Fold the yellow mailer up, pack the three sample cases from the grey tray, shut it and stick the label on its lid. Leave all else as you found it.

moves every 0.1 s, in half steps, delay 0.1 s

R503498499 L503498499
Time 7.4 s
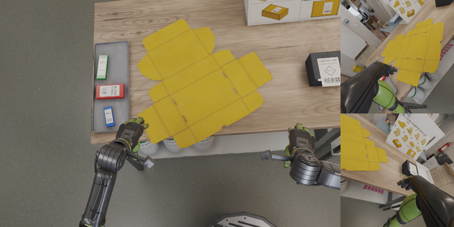C570 R568782318499600500526500597096t515488623i521606624m504606625r487607622l472604602e634748272 L446783325501600500474500404096t515512623i521394624m504394625r487393622l472396602e417763236

B502499503
B507498512
B514496524
B522493535
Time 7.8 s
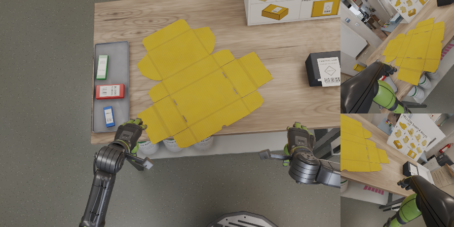C570 R565782321499600500522500598096t515488623i521606624m504606625r487607622l472604602e634748278 L444783323501600500477500403096t515512623i521394624m504394625r487393622l472396602e418763234

B529491545
R504502505 B534490554
B539489562
B543488568
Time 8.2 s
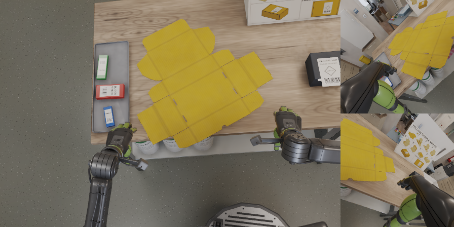C570 R556782337499600500506500600096t515488623i521606624m504606625r487607622l472604602e630748305 L436783319501600500493500400096t515512623i521394624m504394625r487393622l472396602e424763227

B546488574
B547487577
B548487576
B547487575
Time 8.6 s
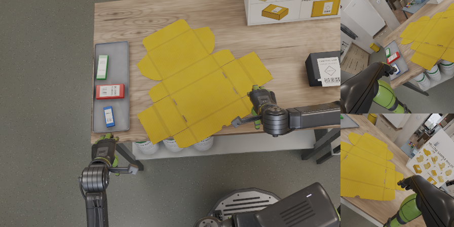C570 R537782355499600500483500599096t515488623i521606624m504606625r487607622l472604602e616748341 L424783311501600500516500401096t515512623i521394624m504394625r487393622l472396602e434763218

B545488573
B542489568
B539489562
B534490554
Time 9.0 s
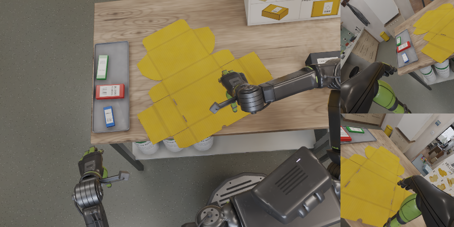C570 R516782368500600500463500593096t515488623i521606624m504606625r487607622l472604602e597748371 L415783301501600500537500407096t515512623i521394624m504394625r487393622l472396602e445763212

B528492545
L504496498 B521494535
B514495524
B507497512
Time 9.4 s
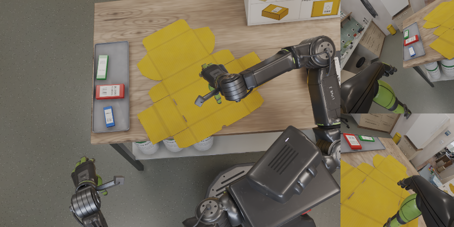C570 R504782373500600499453500588096t515488623i521606624m504606625r487607622l472604602e584748385 L411783295501600500547500412096t515512623i521394624m504394625r487393622l472396602e451763209

hold
hold
hold
hold
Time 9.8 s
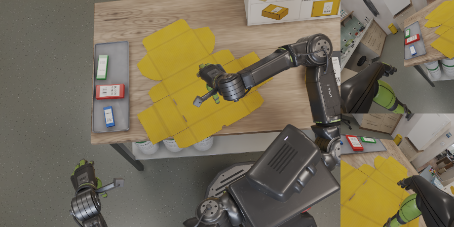C570 R504782372499600500452500588096t515488623i521606624m504606625r487607622l472604602e584748385 L412783294501600500547500412096t515512623i521394624m504394625r487393622l472396602e451763209

hold
R502496501 L502494501
R503486499e498486499 L503484499e500488500
R503472499e498472499 L503472499e501472498
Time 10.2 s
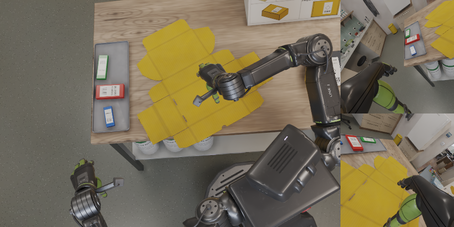C570 R504781372500600500452500588096t515488623i521606624m504606625r487607622l472604602e584747385 L412781294501600500547500412096t515512623i521394624m504394625r487393622l472396602e451762209

R502460501e498462499 L502460501e500462500
R502452501e497458498 L503452502e498460503
R502450501e498456496 L503448502e496460502
R503454499e497458498 L502454501e499462502
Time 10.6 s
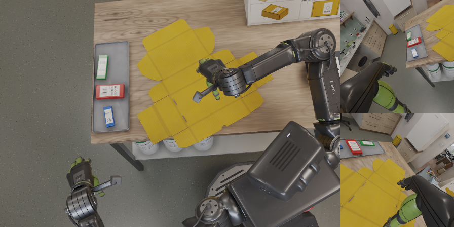C570 R504771373499600500452500588096t515488623i521606624m504606625r487607622l472604602e584738385 L412772294500600500547500412096t515512623i521394624m504394625r487393622l472396602e451754210

R503460499e498460499 L502458501e500462500
R502462501e497462501 L503462499e501462498
R502458501e498460499 L503458499e500460500
R503460499e498460499 L502458501e500462500
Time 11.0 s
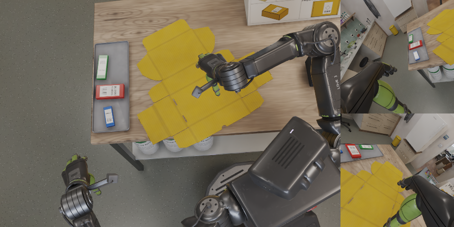C570 R504762373499600500452500588096t515488623i521606624m504606625r487607622l472604602e584729385 L412763294501600500547500412096t515512623i521394624m504394625r487393622l472396602e451745210

R503460499e498460499 L502458501e500462500
R503460499e497462501 L503460499e500462500
R502460501e497460501 L503460499e501460498
R503458499e498458499 L503458499e501458498
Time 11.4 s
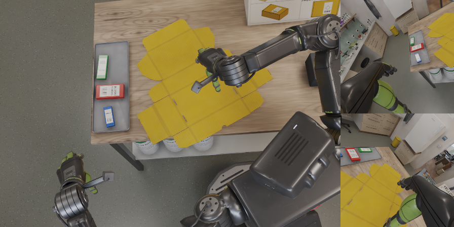C570 R504754373499600500452500588096t515488623i521606624m504606625r487607622l472604602e584720385 L411754294501600500547500412096t515512623i521394624m504394625r487393622l472396602e451736210

R504458500e498460499 L503456499e500460500
R504460500e498460499 L503456499e500460500
R503464499e497462501 L503462499e501460498
R503474499e496466502 L503472499e505462496
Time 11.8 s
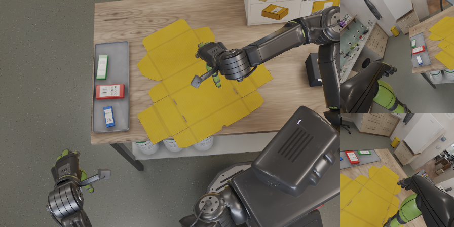C570 R504745373499600500452500588096t515488623i521606624m504606625r487607622l472604602e584711385 L411746294501600500547500412096t515512623i521394624m504394625r487393622l472396602e451727210

R503486499
hold
L504496500
hold
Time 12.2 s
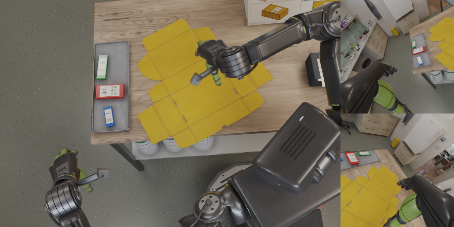C570 R504744373500600499452500588096t515488623i521606624m504606625r487607622l472604602e584709385 L411744294501600500547500412096t515512623i521394624m504394625r487393622l472396602e451725209

hold
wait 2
R502500497497500501500
R499506490492500502500
R499510483485498502500e499504502
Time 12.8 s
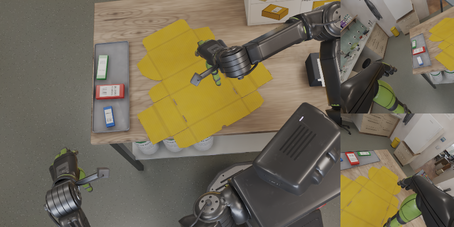C570 R504744372499600498452501588096t515488623i521606624m504606625r487607622l472604602e584710386 L411744294501600500547500412096t515512623i521394624m504394625r487393622l472396602e451725209

R497514477480498502500e499502502
R495518474476500502500e498506503
R493520465470500503500e498510503
R491520457464502506500e497514505
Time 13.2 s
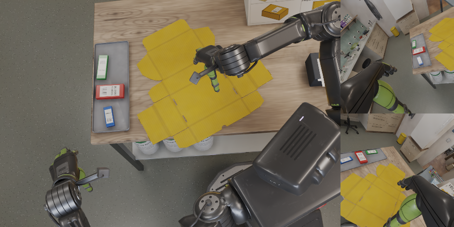C570 R502748366498598481451515586096t515488623i521606624m504606625r487607622l472604602e584711386 L412744295501600500547500412096t515512623i521394624m504394625r487393622l472396602e451725209

R491518453457504505500e500514507
R489514447452504506500e500514507
R488510442448506506500e500518507
R486502438443510506500e500520507
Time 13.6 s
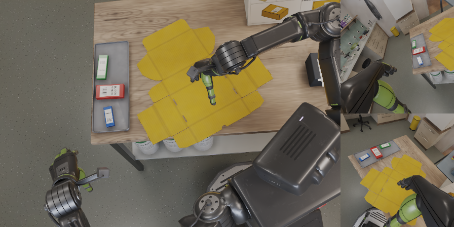C570 R499752354493586450452541578096t515488623i521606624m504606625r487607622l472604602e584715388 L411744295501600500547500412096t515512623i521394624m504394625r487393622l472396602e451725209

R483492439436514506500e499522509
R480480439430518505500e501524510
R475468444426522503500e499526509
R472456453425526502500e502526508 L503498499
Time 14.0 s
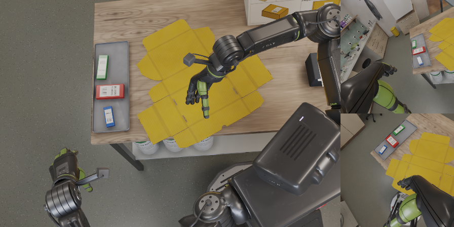C570 R493748339482551416458573554096t515488623i521606624m504606625r487607622l472604602e585720390 L411744294501600500547500412096t515512623i521394624m504394625r487393622l472396602e451725209

R469444466421530500500e504526509
R466436480416534497500e508526510
R461428500413538495500e507526509
R457426521412540492500e505526508
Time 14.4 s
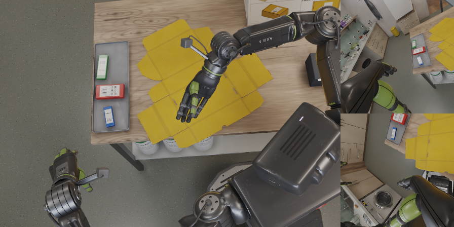C570 R485734332461496408467594510096t515488623i521606624m504606625r487607622l472604602e586725392 L411744294501600500547500412096t515512623i521394624m504394625r487393622l472396602e451725209

R457428542409542488500e509526508
R455438564408544483500e508526507
R456454586406544479500e508528507
R458470603403546475500e506526506
